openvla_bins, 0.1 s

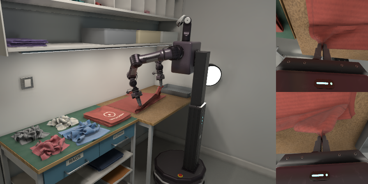R 258 -68 2269, 12 98 18, 55 -22 80, 3. L 20 116 1896, 32 95 3, 55 -21 81, 5. Base. Camera 1517, 3 -96 -28

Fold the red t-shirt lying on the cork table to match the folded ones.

137 129 122 128 128 128 2 133 130 125 128 128 128 16 128 128 128
